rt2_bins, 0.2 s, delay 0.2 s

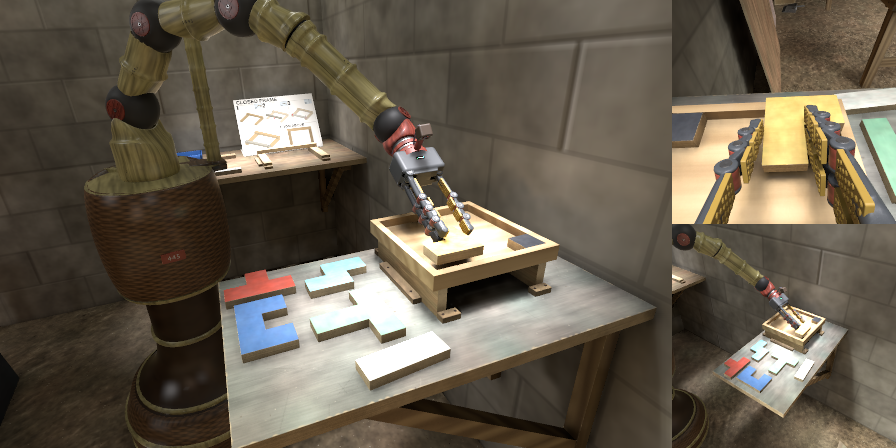R 751 450 128, 83 -15 -53, -17 -98 0, 43. Camera 1201 -7 411, -82 41 -40, 47 88 -6

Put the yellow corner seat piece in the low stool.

0 127 127 121 128 128 128 191
